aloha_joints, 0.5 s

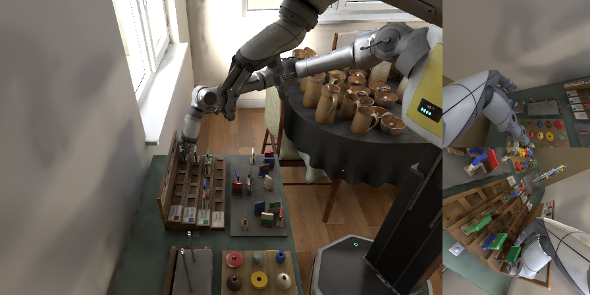R joints 24 57 -19 68 82 -52 -84, 671 -603 106, 37 -32 -87, 44 89 -14, 26, tips 14 22 134, 17 80 135, 7 49 68, -11 47 60. L joints 114 31 -72 71 -100 87 -115, 648 -89 599, 0 0 -100, -100 0 0, 104, tips 9 10 133, 25 -112 135, 6 -113 135, -11 -113 131. Torso joints 865. Base. Camera 898 335 888, -30 -71 -64, -91 41 -3
[1.984, 0.544, -1.258, 1.243, -1.750, 1.526, -2.013, 1.00, 0.009, 0.010, 0.133, 0.025, -0.112, 0.135, 0.006, -0.113, 0.135, -0.011, -0.113, 0.131, 0.426, 0.987, -0.330, 1.189, 1.428, -0.912, -1.474, 0.25, 0.014, 0.022, 0.134, 0.017, 0.080, 0.135, 0.007, 0.049, 0.068, -0.011, 0.047, 0.060, 0.865, 0.000, 0.000, 0.000]

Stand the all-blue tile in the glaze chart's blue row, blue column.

[1.984, 0.545, -1.258, 1.245, -1.750, 1.526, -2.012, 1.00, 0.009, 0.010, 0.133, 0.025, -0.112, 0.135, 0.006, -0.113, 0.135, -0.011, -0.113, 0.131, 0.361, 1.050, -0.352, 1.388, 1.377, -0.885, -1.297, 0.25, 0.014, 0.023, 0.134, 0.016, 0.079, 0.135, 0.007, 0.047, 0.079, -0.011, 0.044, 0.070, 0.865, 0.000, 0.000, 0.000]
